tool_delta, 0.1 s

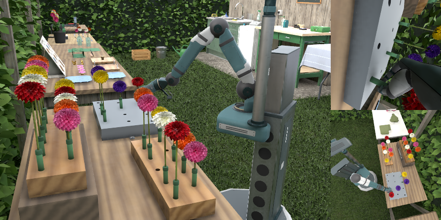R -151 540 1748, -50 50 71, -82 0 -58, 4, tips 16 32 124, 16 58 125, 7 44 72. Base. Camera 581, 0 34 94, 100 -1 0

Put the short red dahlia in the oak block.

R487499491500500500496t500510497i501491497m500500497 B500500500
